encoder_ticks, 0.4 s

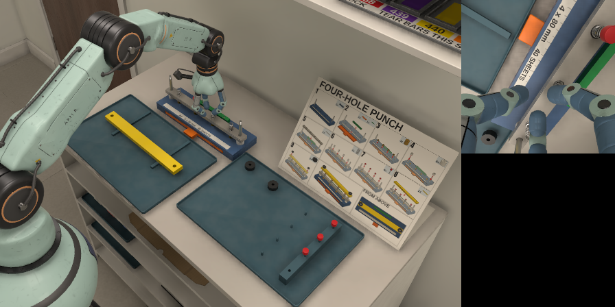R joints -8 54 66 0 56 7, 630 93 117, -1 1 -100, 100 1 -1, 22, tips 0 -19 146, 16 10 146, -17 9 147. Torso joints 319. Base. Camera -129 -757 1125, 49 48 -73, 70 -71 0
1956,2663,2798,2051,2686,2129,22,0,-19,146,16,10,146,-17,9,147,319,0,0,2048

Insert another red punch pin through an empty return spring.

2055,2614,2900,2056,2637,2026,22,0,-19,146,16,9,146,-16,9,147,319,0,0,2048
